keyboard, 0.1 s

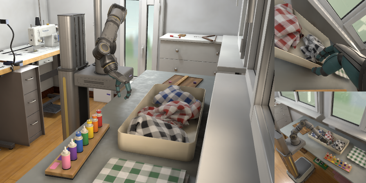R -54 419 1171, 4 100 -3, 79 -5 -61, 29, tips 12 19 105, 20 60 106, 6 60 105. Base. Camera 580, 1 32 95, 100 -2 0

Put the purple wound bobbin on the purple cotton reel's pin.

> d20 w14 q3
